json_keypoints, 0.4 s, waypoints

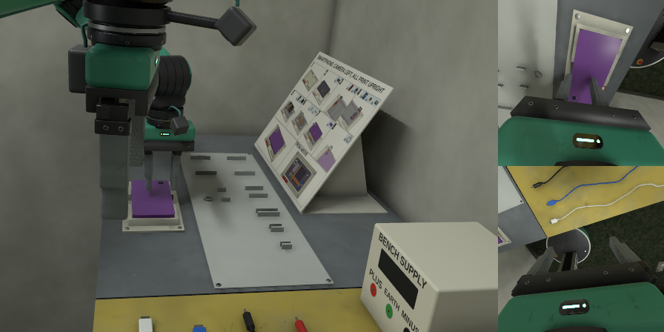R 437 -245 262, 0 0 -100, 0 -100 0, 110. L 443 254 47, 0 0 -100, -98 -17 0, 36. Base. Camera 496 -702 451, 11 93 -35, 99 -8 10
{"right": {"points": [437.6, -244.7, 382.3, 437.3, -179.6, 262.4, 437.3, -309.6, 262.2]}, "left": {"points": [442.9, 253.5, 167.2, 414.9, 249.0, 47.3, 470.3, 258.7, 47.2]}, "base": [0.0, 0.0, 0.000]}

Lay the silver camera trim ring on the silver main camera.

{"right": {"points": [436.9, -245.0, 382.5, 436.6, -179.8, 262.6, 436.6, -309.8, 262.4]}, "left": {"points": [518.4, 286.1, 164.8, 497.5, 276.9, 44.8, 539.1, 296.0, 44.8]}, "base": [-0.1, 0.0, 0.000]}
